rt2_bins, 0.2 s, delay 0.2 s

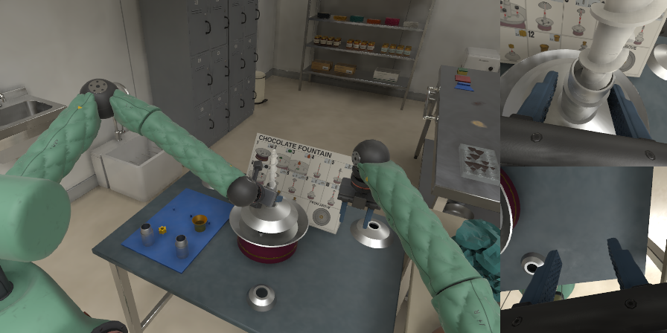R 708 -445 272, 1 0 -100, 9 -100 0, 54. L 770 -166 215, 82 -10 -57, -12 -99 0, 58. Base. Camera -51 -490 885, 76 37 -54, 46 -89 3

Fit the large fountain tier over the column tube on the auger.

0 136 127 122 128 128 125 223 121 129 132 128 128 128 121 128 128 128
